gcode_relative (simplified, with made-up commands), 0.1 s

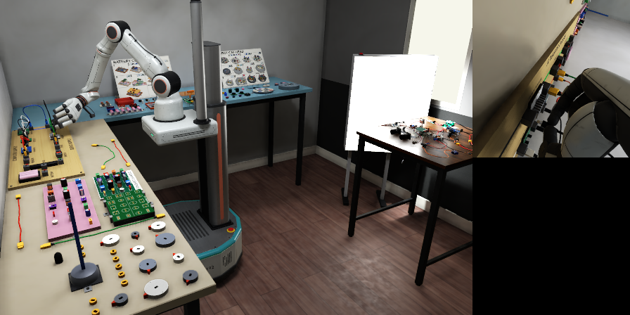R 620 -240 913, 93 0 -36, -1 100 -2, 0, tips 25 54 155, 26 77 157, 9 64 89, -14 61 80, -31 59 72. Base. Camera 625 1873 1516, -42 -82 -39, -89 46 -2

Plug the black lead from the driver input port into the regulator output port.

G91 G1 X0.5 Y0.0 Z-1.8
